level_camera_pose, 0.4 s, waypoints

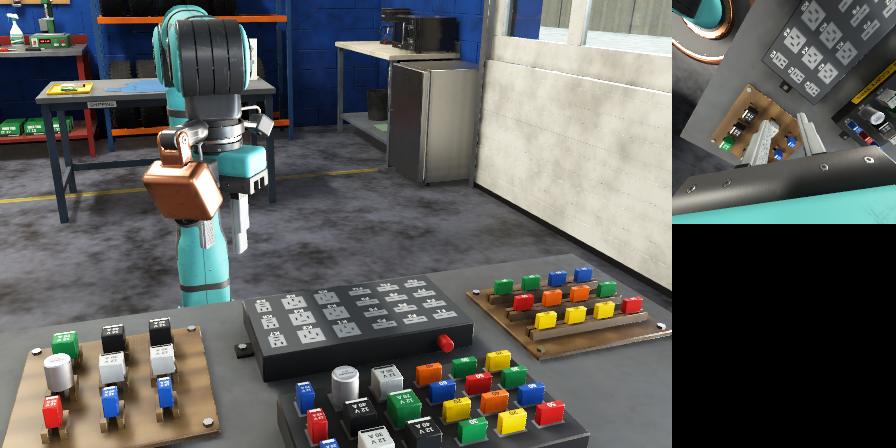R -142 293 711, 1 100 0, 94 0 -34, 36. Camera 460, 0 36 93, 100 0 0
R464573428501600500594500466036

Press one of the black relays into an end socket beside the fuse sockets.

R446586430500600500563500422036
